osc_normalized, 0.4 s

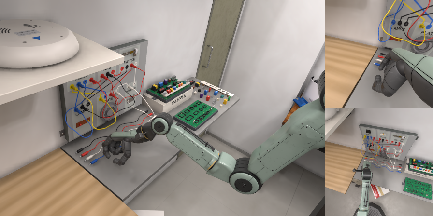R 398 525 47, -30 40 -87, 81 59 0, 9, tips 23 36 129, 23 76 131, 8 52 90, -13 48 80. Base. Camera -302 610 790, 78 -29 -55, -26 -96 13

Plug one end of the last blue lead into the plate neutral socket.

[0.300, 0.228, -0.083, -0.004, -0.012, 0.005, 0.84, 0.000, 0.000, 0.000, 0.000, 0.000, 0.000, 0.000, 0.000, 0.000, 0.000, 0.000, 0.000, 0.000, 0.000, 0.000]
